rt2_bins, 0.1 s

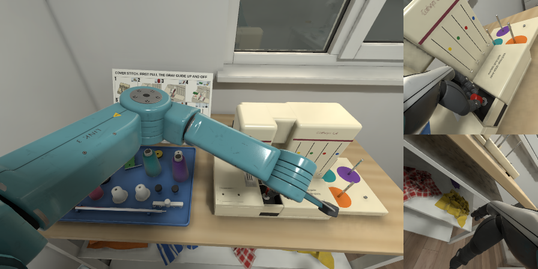R 341 -361 678, 0 0 -100, 100 0 0, 96, tips 15 -12 123, 21 106 124, 4 106 125. L 473 -53 898, -1 2 -100, -100 2 1, 11, tips 16 -32 124, 24 -58 125, 7 -58 126. Base. Head 22 42. Camera 159 31 1335, 69 28 -67, 38 -93 0

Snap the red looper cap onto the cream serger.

0 128 128 128 128 128 128 0 128 128 128 128 128 128 128 128 128 129 128 124 128 128 128 255 128 128 128 128 128 128 128 128 128 128 128 128 128 128
